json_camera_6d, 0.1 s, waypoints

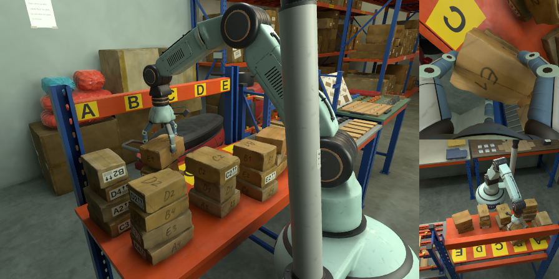R -169 15 928, 3 93 37, -44 34 -83, 112, tips 0 -65 147, 55 31 147, -55 31 147. Base. Camera 545, -2 -93 -37
{"arm": {"position": [-0.169, 0.015, 0.928], "rotation": [0.896, 0.142, -0.421, -0.443, 0.340, -0.829], "gripper": 0.112, "thumb": [0.000, -0.065, 0.147], "index": [0.055, 0.031, 0.147], "middle": [-0.055, 0.031, 0.147]}, "base": [0.000, 0.000, 0.000]}

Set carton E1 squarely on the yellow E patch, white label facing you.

{"arm": {"position": [-0.118, -0.015, 0.972], "rotation": [0.731, 0.234, -0.641, -0.682, 0.285, -0.674], "gripper": 0.097, "thumb": [0.000, -0.057, 0.148], "index": [0.044, 0.025, 0.148], "middle": [-0.043, 0.025, 0.148]}, "base": [0.000, 0.000, 0.000]}
